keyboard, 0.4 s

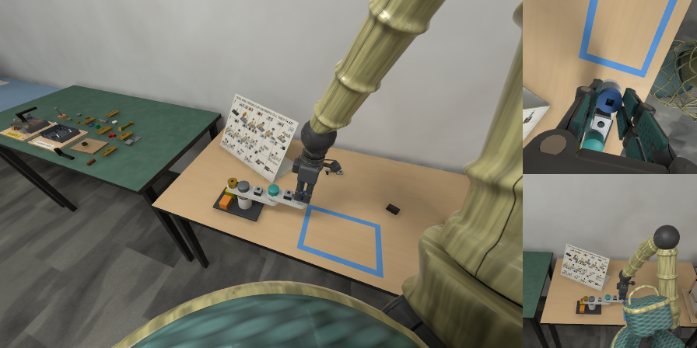R 142 509 419, 0 100 1, -35 1 -94, 33. Base. Head -16 45. Camera 696, 0 71 71, 100 0 0

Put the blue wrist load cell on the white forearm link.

> f7 x10
